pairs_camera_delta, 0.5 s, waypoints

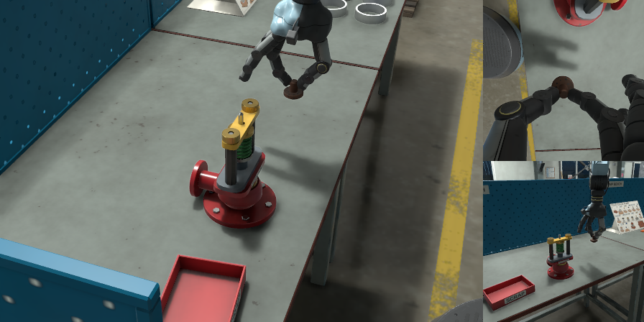R 110 -171 1348, -6 78 62, -94 -26 23, 10, tips 0 -18 175, 30 99 175, 0 16 178, -30 106 171. Camera 881, 1 -79 -61

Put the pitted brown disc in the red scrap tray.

position x=-39 y=+5 z=-122 rotation rx=-0.3 ry=+0.3 rz=-0.4 grip=-10 thumb thumb_x=+0 thumb_y=+15 thumb_z=-6 index index_x=+0 index_y=-4 index_z=+2 middle middle_x=+0 middle_y=-24 middle_z=-11 ring ring_x=+0 ring_y=-5 ring_z=+3
